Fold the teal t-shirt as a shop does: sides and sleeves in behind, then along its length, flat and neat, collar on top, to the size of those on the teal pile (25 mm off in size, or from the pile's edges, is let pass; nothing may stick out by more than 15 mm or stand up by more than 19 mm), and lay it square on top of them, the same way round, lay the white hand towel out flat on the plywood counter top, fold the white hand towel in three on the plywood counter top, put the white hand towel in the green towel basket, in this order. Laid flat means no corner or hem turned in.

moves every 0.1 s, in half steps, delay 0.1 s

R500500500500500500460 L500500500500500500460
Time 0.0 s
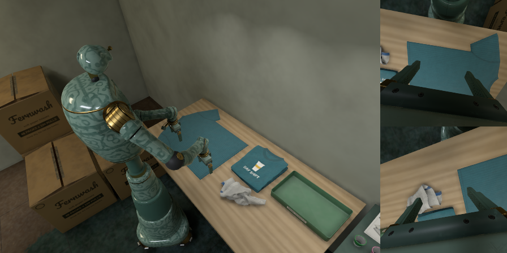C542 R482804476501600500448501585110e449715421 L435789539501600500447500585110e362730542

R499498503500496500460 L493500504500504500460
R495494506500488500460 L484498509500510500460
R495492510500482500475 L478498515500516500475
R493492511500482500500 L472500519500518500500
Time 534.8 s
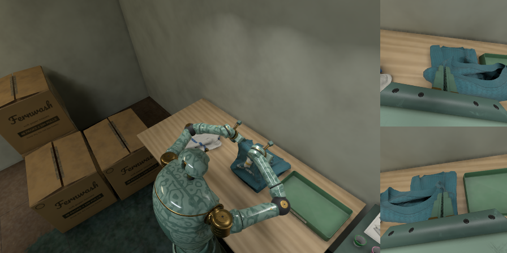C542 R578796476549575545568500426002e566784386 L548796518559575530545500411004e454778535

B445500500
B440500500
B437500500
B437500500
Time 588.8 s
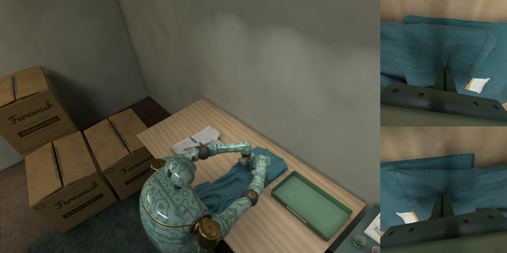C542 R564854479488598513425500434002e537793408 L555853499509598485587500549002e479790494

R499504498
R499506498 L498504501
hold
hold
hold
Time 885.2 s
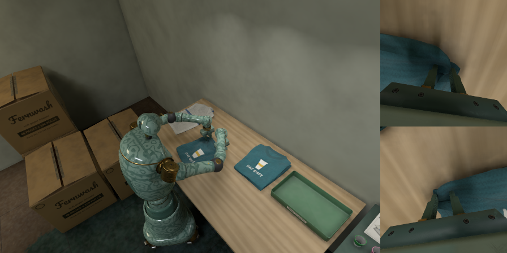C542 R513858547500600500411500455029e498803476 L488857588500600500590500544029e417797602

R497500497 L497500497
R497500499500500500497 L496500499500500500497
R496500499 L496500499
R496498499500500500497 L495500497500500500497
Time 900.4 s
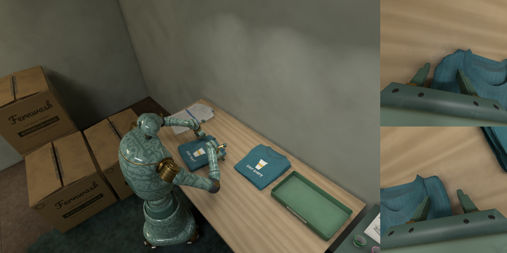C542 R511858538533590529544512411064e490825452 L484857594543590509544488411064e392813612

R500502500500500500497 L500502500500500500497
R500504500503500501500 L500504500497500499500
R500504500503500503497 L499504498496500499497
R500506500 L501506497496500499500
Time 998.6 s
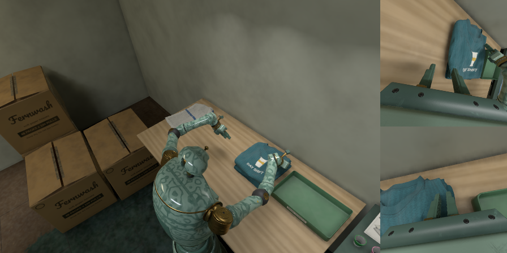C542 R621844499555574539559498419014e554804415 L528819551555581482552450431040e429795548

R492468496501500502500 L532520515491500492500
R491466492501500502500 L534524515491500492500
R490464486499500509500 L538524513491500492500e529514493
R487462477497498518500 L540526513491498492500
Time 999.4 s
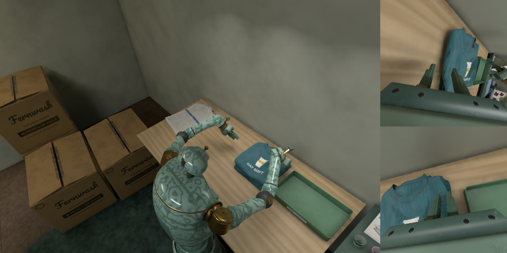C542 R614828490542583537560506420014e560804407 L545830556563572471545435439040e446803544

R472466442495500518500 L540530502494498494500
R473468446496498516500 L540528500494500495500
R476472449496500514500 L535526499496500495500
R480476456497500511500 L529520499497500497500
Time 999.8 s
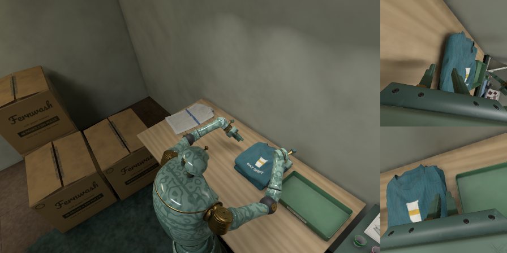C542 R608820478531588536559512420014e562805400 L554837557566568467543431442040e455805539

R486486475498500507500 L515512500
hold
L500498500
hold
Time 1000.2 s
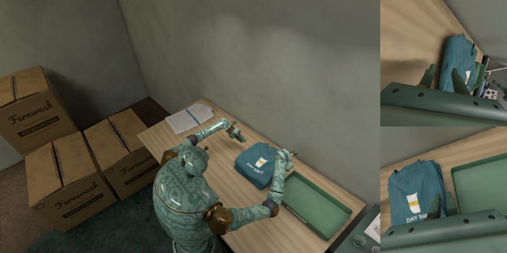C542 R606818473528590535558513420014e563805398 L557840557567567467542430443040e458805538

R498500501 L499498498499498498506
R496504508 L502504493499500498500
R495510516499500498500 L505512490
R493516523499500496500 L509516487
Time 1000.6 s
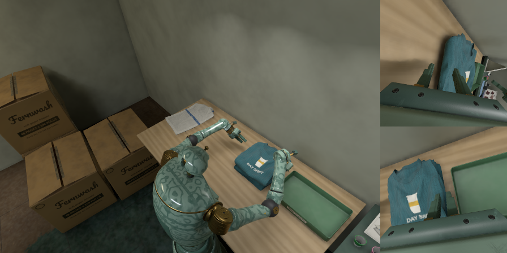C542 R606819474528590534558513420014e562805399 L558840556567566467542429443046e458806537

R491520526499500496500 L511518482499502503500
R490522528498500494500 L511518482
R489524533498500494500 L513516481
R490526535498500494500 L512518479498502501500
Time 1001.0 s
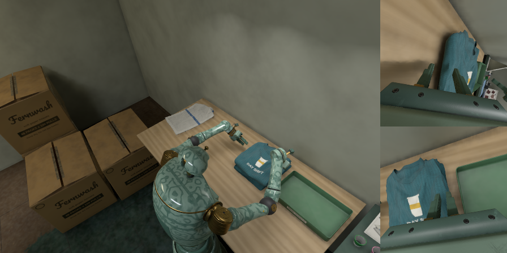C542 R604824481531589533559510420014e560806404 L561845552566567465542429443046e461808535

R490526535500500494500 L515516481
R490528535500500494500 L515512481
R491530532498500494500 L514510483
R489528533496500495500 L514510483
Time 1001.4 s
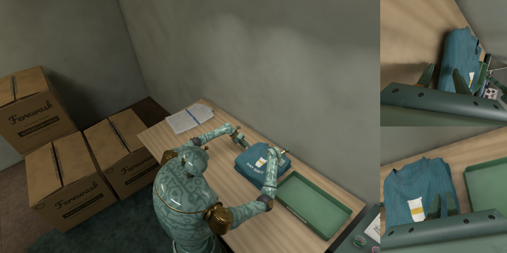C542 R602830489535588532559506419014e557807409 L564848548565567464542429443046e464809533

R490526530498500494500 L512508486
R494524527498500494500 L511508488
R493524523498500494500 L511506488
R494518521499500496500 L510502491
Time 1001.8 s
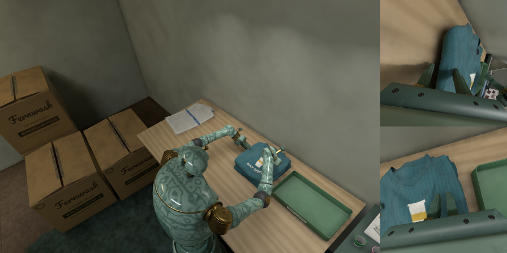C542 R601837495538588530559502419014e554806414 L567851545565567464542429444046e467810531

R495516516499500496500 L506500494
R497506509
hold
R500498500 L499498498
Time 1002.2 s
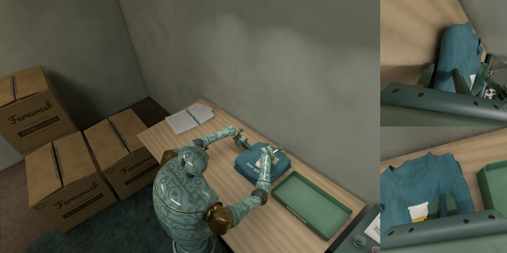C542 R600839498540587529559500419014e553806416 L568851544566567464542429444046e468810531

hold
hold
L503500495501500502500
L505498490
L505496490
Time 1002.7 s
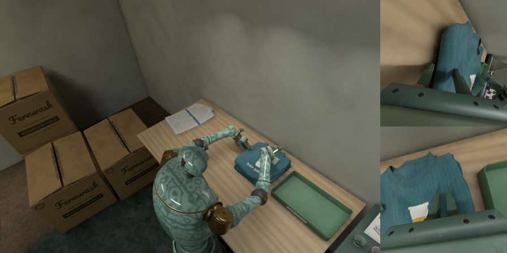C542 R600839498540587529559500419014e553806416 L569851543565567464542429443046e468809530

L503498491501502502500
L502498493
hold
hold
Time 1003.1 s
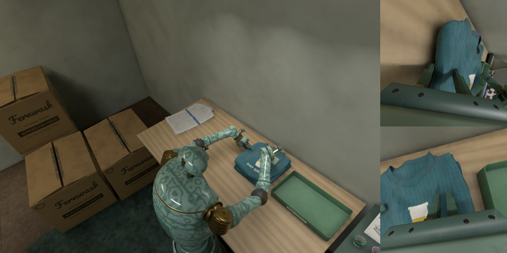C542 R600839498540587529559500419014e553806416 L570851542564568464542430443046e469809530

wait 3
L500496500501500497497
L500492500
L499490498500500500497
L501490497
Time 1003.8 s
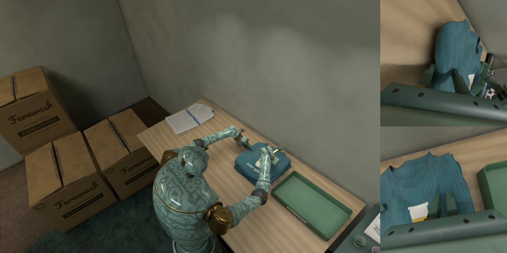C542 R600839498540587529559500419014e553806416 L570849542565567464542430443040e469809530

L501490497499500498497
L501492497
L499494498500498500497
hold
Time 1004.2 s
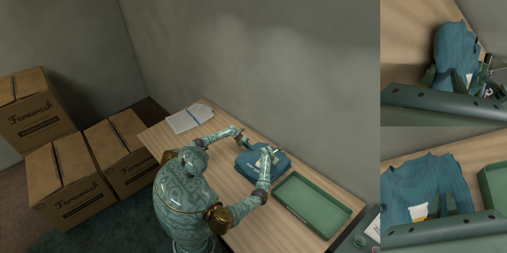C542 R600839498540587529559500419014e553806416 L570848542565567465542429443034e468809531

L500500500500500500497
L500500500
L499498498500500500497
hold
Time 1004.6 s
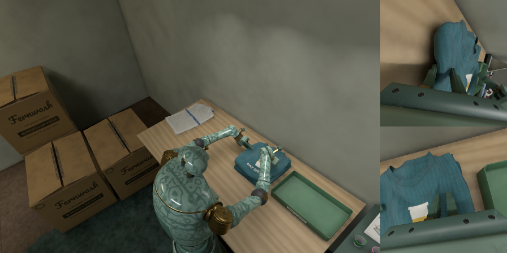C542 R600839498540587529559500419014e553806416 L570848542565567465542429443028e469809530

L497498499500500500497
hold
L500498500500502500497
hold
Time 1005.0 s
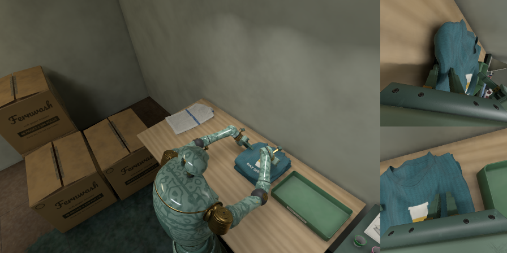C542 R600839498540587529559500419014e553806416 L570848542565567464542429443022e469809530

L499498498500500500497
hold
L498500501500500500497
hold
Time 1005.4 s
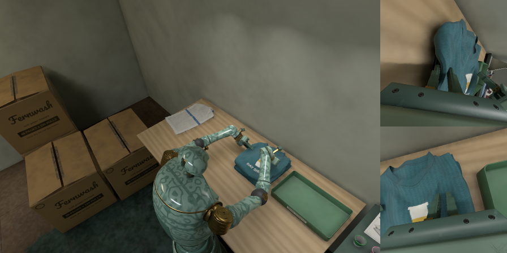C542 R600839498540587529559500419014e553806416 L570848542565567464542429443016e469809530

L500498500500500500497
hold
L499498498500500500497
hold
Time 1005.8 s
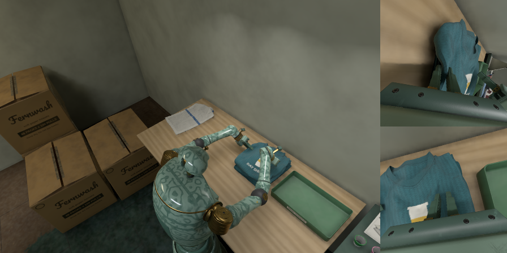C542 R600839498540587529559500419014e553806416 L570848542565567464542429443011e469809530

L499498498500500500497
hold
L498498501502500499497
hold
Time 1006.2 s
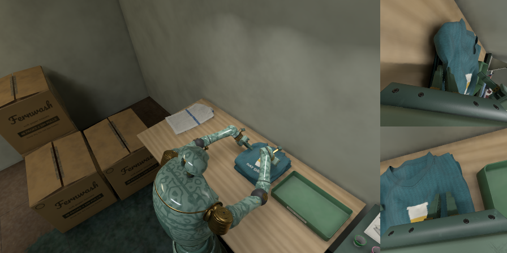C542 R600839498540587529559500419014e553806416 L570848542565567464542430442005e469809530

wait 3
R499500498 L499498498499500498506
R499506498 L499496498497500499500
R497514499 L499492498497500499506
R500518500 L499490498
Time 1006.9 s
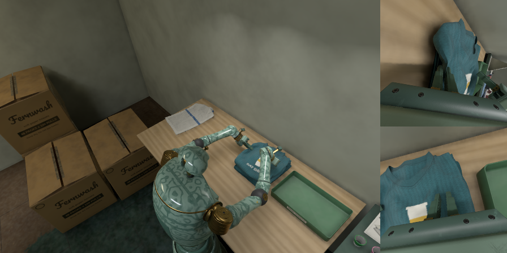C542 R600841498540587529559500419014e552807416 L570847542565567464541429443006e468809531

R500518500 L500490500
R497518499 L500490500497500499500
R497518499 L499490498
R499518498 L499490498497500499500
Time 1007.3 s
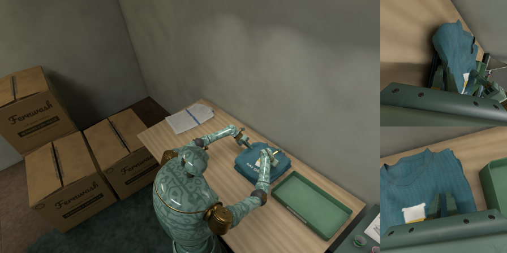C542 R600845498540587529559500419014e552808415 L570846542566566463541428444006e468808531

R499516498 L499490498
R503510495 L501492496497500499500
R504502492 L504496492
R503500491 L505500490499500498500
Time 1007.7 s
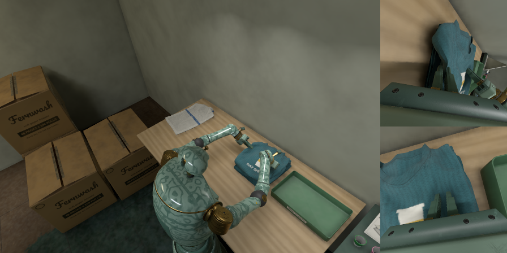C542 R601848498540587529559500419014e552809415 L570844541566565462540427445006e468808531

R505500490 L503500491499498498500
R505498490 L504498492497498499500
R503498491 L504498492497500499500
R503500491 L505498490
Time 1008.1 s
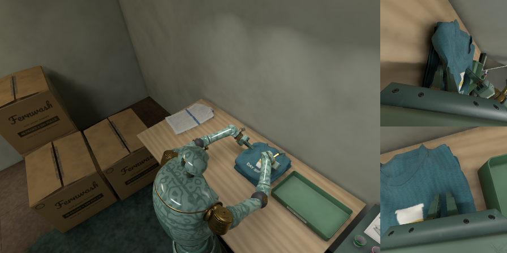C542 R602848496540587529559500419014e553810413 L572844539567563462540426446006e469809530

R506500492 L504498492497500499500
R506498492 L504498492497500497500e501498502
R505498490 L504500492
R505500490 L504500492499500498500
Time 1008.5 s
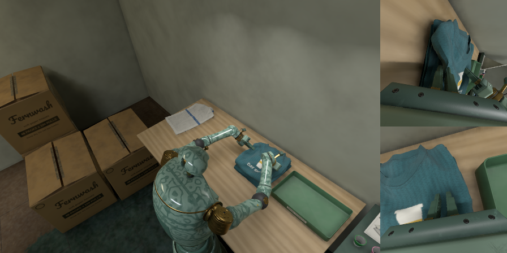C542 R603848494540587529559500419014e553810411 L573844538568562461539424447006e469809530

R505500490 L503498491
L502502493
L501506497
R499498498 L499508498
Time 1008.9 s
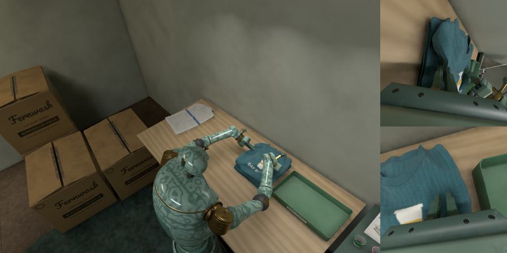C542 R604848493540587529559500419014e554811410 L574845536568561460538424448006e469809530

L499508498
hold
hold
hold
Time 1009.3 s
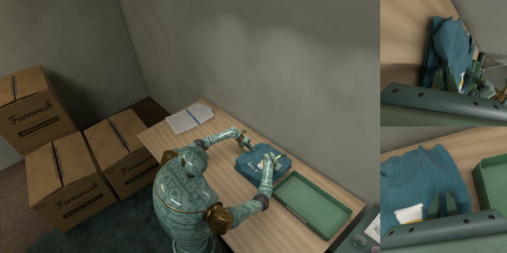C542 R604848493540587529559500419014e554811410 L574846536568561460538424448006e469810529

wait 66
R501498497501498497500 L498496501498500501514
L498494501
L498494501498502501500
L498496501
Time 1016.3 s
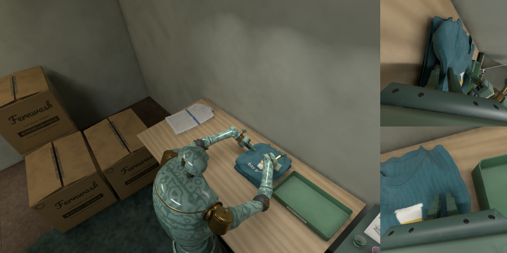C542 R604848492541586530560500420014e554811409 L574846536568561460538423448020e470809529

hold
R500498500 L497496503
R499498503 L490494509503500501500
R495498506 L482490516505500503500
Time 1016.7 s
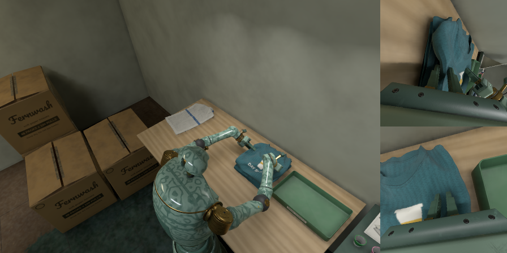C542 R604848492541586530560500420014e554811410 L573845537568561459538423448020e469809530

R495498506 L479488519505500503500
R495498506 L479488519505500503500
R495500506 L479490519505500503500
R495496504 L479488519506500505500
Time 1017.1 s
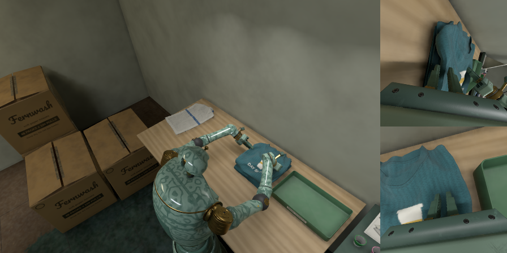C542 R603848494541586530560500420014e553811411 L569843541566564462540426445020e465808533

R496482501 L476482518508500506500
R496468499 L473476515511500509500
R497462497 L471472515514500510500
R497462497 L469472516514500510500
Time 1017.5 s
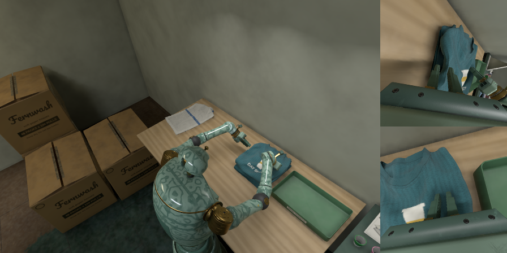C542 R602843494541586530560500420014e554809411 L563839545563571467544433440020e461805537

R497464499 L469474516511500509500
R496462495 L471472515513500509500
R499462477501500504500 L475470508516500510500
R504462459500500508500 L479470500520500511500
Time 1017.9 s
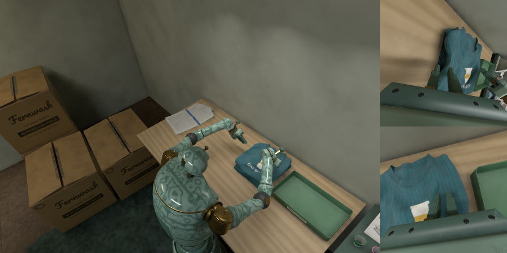C542 R602835493540586531560500420014e556808410 L557833549558578475549443434020e457801541

R507464448501500510500 L480470498522498510500
R505462448501500510500 L479470500520498511500
R506462450501500510500e513502475 L479470500520498511500
R506462450501500510500 L479472498520498511500
